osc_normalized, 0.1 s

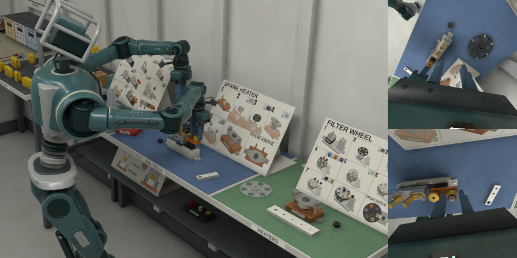R 544 -43 108, 1 0 -100, 46 -89 1, 31. L 529 117 235, 1 -1 -100, 70 71 0, 38. Base. Camera -252 -2197 1193, 31 85 -42, 94 -34 1

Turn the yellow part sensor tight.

[0.003, 0.002, -0.002, 0.004, -0.004, 0.323, 0.44, 0.000, 0.000, 0.000, 0.000, 0.000, 0.000, 0.30, 0.000, 0.000, 0.000]
